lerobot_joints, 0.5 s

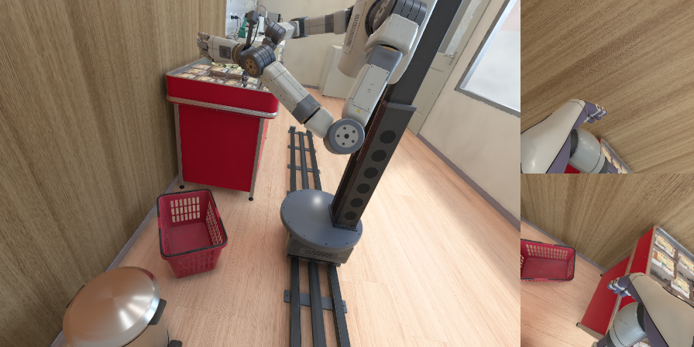R joints 73 50 -89 122 53 -80 81, 460 -156 857, -25 5 -97, 96 -8 -25, 96, tips 15 -12 123, 21 106 124, 4 106 125, -13 107 122, -28 104 102. L joints 12 27 -10 116 59 -30 77, 579 123 1048, 30 -94 14, -95 -29 10, 96, tips 15 12 123, 21 -106 124, 4 -106 125, -13 -107 122, -28 -104 102. Torso joints 666. Base. Camera 355 1009 1124, 1 -83 -55, -99 -10 13
{"right_j1.pos": 73.5, "right_j2.pos": 49.7, "right_j3.pos": -89.0, "right_j4.pos": 122.4, "right_j5.pos": 52.9, "right_j6.pos": -80.3, "right_j7.pos": 81.2, "right_grip.pos": 100, "right_thumb_x.pos": 15.0, "right_thumb_y.pos": -12.0, "right_thumb_z.pos": 123.1, "right_index_x.pos": 21.1, "right_index_y.pos": 105.6, "right_index_z.pos": 124.2, "right_middle_x.pos": 4.0, "right_middle_y.pos": 106.3, "right_middle_z.pos": 125.3, "right_ring_x.pos": -12.5, "right_ring_y.pos": 106.7, "right_ring_z.pos": 121.6, "right_little_x.pos": -28.1, "right_little_y.pos": 104.4, "right_little_z.pos": 102.2, "left_j1.pos": 12.0, "left_j2.pos": 26.9, "left_j3.pos": -10.0, "left_j4.pos": 116.1, "left_j5.pos": 58.9, "left_j6.pos": -29.6, "left_j7.pos": 77.1, "left_grip.pos": 100, "left_thumb_x.pos": 15.0, "left_thumb_y.pos": 12.0, "left_thumb_z.pos": 123.1, "left_index_x.pos": 21.1, "left_index_y.pos": -105.6, "left_index_z.pos": 124.2, "left_middle_x.pos": 4.0, "left_middle_y.pos": -106.2, "left_middle_z.pos": 125.3, "left_ring_x.pos": -12.6, "left_ring_y.pos": -106.9, "left_ring_z.pos": 121.5, "left_little_x.pos": -28.1, "left_little_y.pos": -104.4, "left_little_z.pos": 102.2, "t1.pos": 666.3, "forward.pos": 0.0, "left.pos": 0.0, "turn_left.pos": 0.0}

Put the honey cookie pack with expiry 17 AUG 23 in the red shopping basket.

{"right_j1.pos": 88.0, "right_j2.pos": 49.7, "right_j3.pos": -106.1, "right_j4.pos": 124.0, "right_j5.pos": 48.4, "right_j6.pos": -90.0, "right_j7.pos": 89.7, "right_grip.pos": 100, "right_thumb_x.pos": 14.9, "right_thumb_y.pos": -12.0, "right_thumb_z.pos": 123.1, "right_index_x.pos": 21.1, "right_index_y.pos": 105.6, "right_index_z.pos": 124.3, "right_middle_x.pos": 3.9, "right_middle_y.pos": 106.3, "right_middle_z.pos": 125.3, "right_ring_x.pos": -12.6, "right_ring_y.pos": 106.7, "right_ring_z.pos": 121.6, "right_little_x.pos": -28.1, "right_little_y.pos": 104.4, "right_little_z.pos": 102.2, "left_j1.pos": 12.1, "left_j2.pos": 26.9, "left_j3.pos": -10.0, "left_j4.pos": 116.2, "left_j5.pos": 58.7, "left_j6.pos": -29.8, "left_j7.pos": 77.3, "left_grip.pos": 100, "left_thumb_x.pos": 15.0, "left_thumb_y.pos": 11.9, "left_thumb_z.pos": 123.1, "left_index_x.pos": 21.1, "left_index_y.pos": -105.6, "left_index_z.pos": 124.2, "left_middle_x.pos": 4.0, "left_middle_y.pos": -106.2, "left_middle_z.pos": 125.3, "left_ring_x.pos": -12.6, "left_ring_y.pos": -106.9, "left_ring_z.pos": 121.5, "left_little_x.pos": -28.1, "left_little_y.pos": -104.4, "left_little_z.pos": 102.2, "t1.pos": 664.9, "forward.pos": 0.0, "left.pos": 0.0, "turn_left.pos": 0.0}
